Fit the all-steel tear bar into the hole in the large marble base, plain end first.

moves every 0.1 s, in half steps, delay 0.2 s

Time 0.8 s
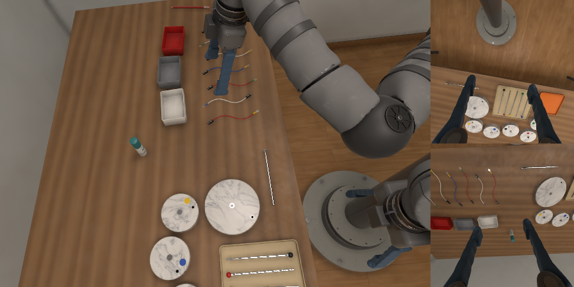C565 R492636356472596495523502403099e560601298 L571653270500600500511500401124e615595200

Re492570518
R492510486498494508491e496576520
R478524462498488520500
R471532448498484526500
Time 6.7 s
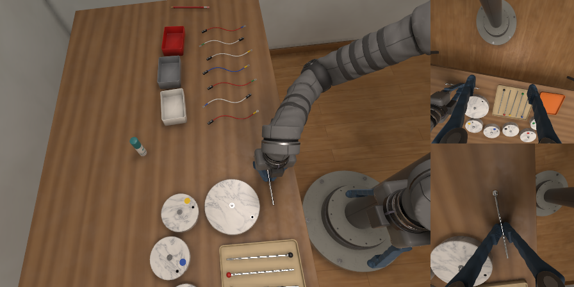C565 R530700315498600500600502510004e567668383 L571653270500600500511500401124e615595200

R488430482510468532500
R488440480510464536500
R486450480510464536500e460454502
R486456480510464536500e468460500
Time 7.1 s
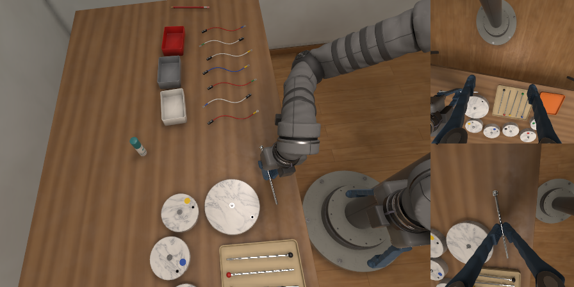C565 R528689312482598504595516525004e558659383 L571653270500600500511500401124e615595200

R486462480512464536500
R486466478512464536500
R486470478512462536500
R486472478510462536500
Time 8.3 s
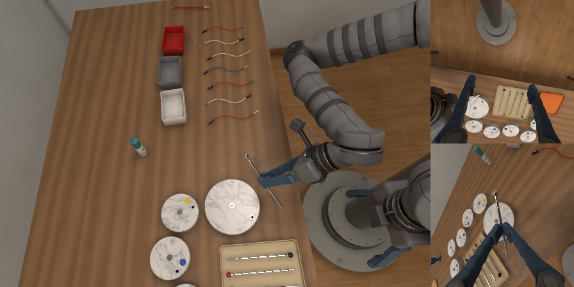C565 R521674302429570494542549576004e553652385 L571653270500600500511500401124e615595200

R490478476510462538500
R490480476510464538500
R492482476510464538500e516502540
R492484474510462538500
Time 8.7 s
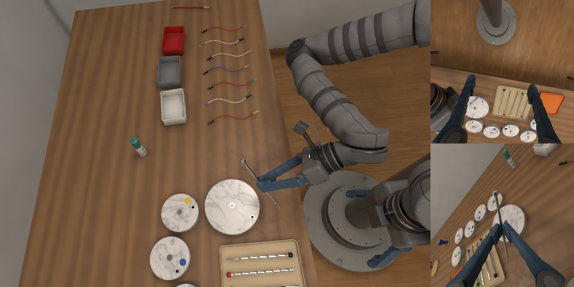C565 R520671298419556482516550585004e556654390 L571653270500600500511500401124e615595200

R492484474510462538500
R492488474512462536500
R492488474510462536500
R492490476510462536500
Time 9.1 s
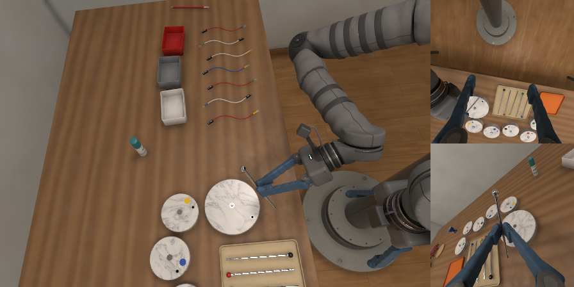C565 R518669295414541469489545589004e558653396 L571653270500600500511500401124e615595200

R494492476510462538500
R494494476510462538500
R494496474512462538500
R494498476512462538500
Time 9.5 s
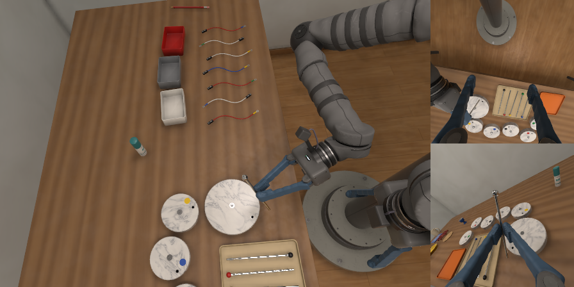C565 R517667291415526454464535586004e560651403 L571653270500600500511500401124e615595200

R494500474512462538500
R494502476510462536500
R496504476510462536500e498468528
R496504476510462536500
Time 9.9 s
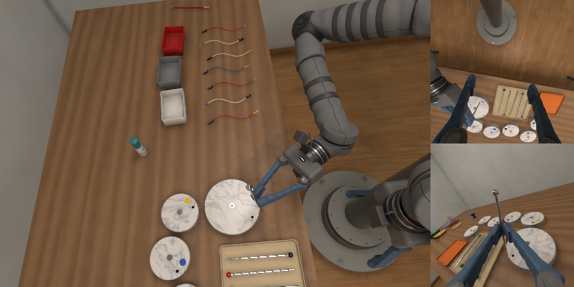C565 R516667287422513439442520579004e561647409 L571653270500600500511500401124e615595200

R496506480510468532500
R498508484510474524500
R500506490506484516500
R500504496504490508500
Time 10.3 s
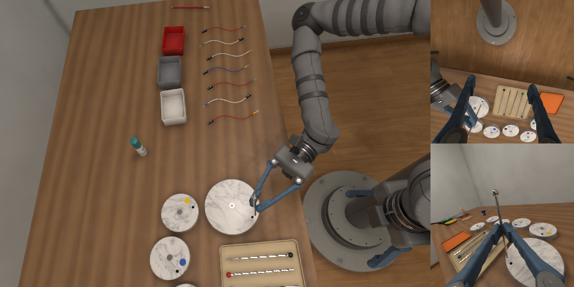C565 R515668283432503426426504568004e561643412 L571653270500600500511500401124e615595200

hold
R500500500
hold
hold
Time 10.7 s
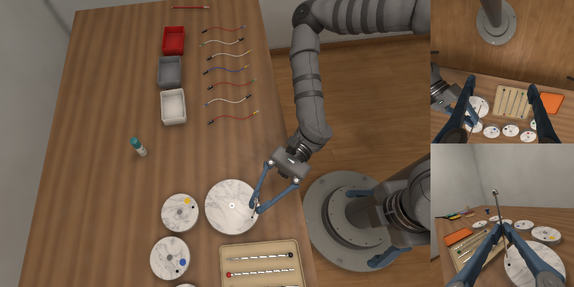C565 R515668283436503423423500564004e561643413 L571653270500600500511500401124e615595200

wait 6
R500512500
R502522500500500502500
R502530500
R502530500
R500522500
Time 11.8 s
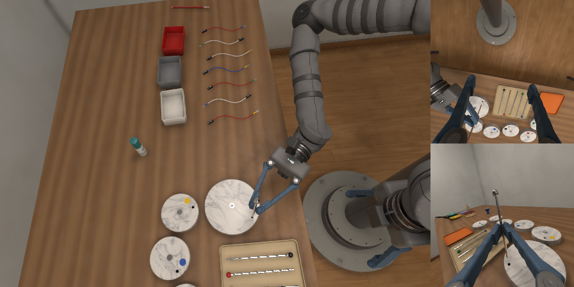C565 R515669283436502423423500564004e561643412 L571653270500600500511500401124e615595200

R500516500
hold
hold
hold
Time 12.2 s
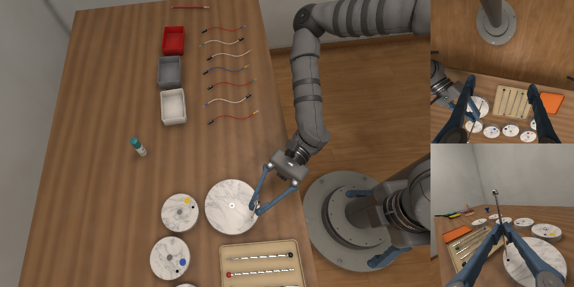C565 R515673283436502424424499564004e562646412 L571653270500600500511500401124e615595200

hold
R500502500
R500506500
R500508500
R500510500
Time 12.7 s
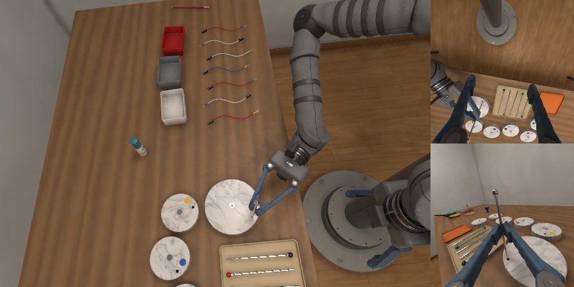C565 R515674283436502424423500564004e562646412 L571653270500600500511500401124e615595200

R500510502
R500510502
R500508502
hold
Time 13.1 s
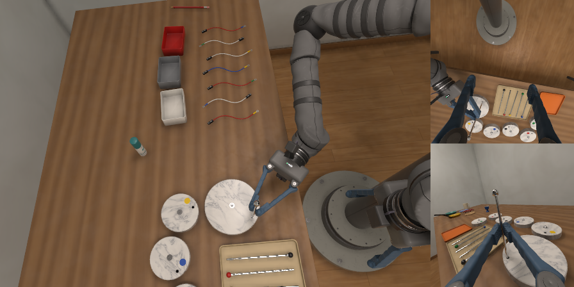C565 R515675283436502423423500564004e562646411 L571653270500600500511500401124e615595200

R500508500
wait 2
R500504500
R500498502
hold
R500496504
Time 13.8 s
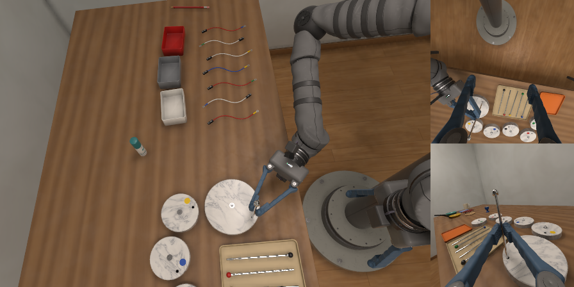C565 R515675283436501424423500564004e563647411 L571653270500600500511500401124e615595200

hold
hold
hold
hold
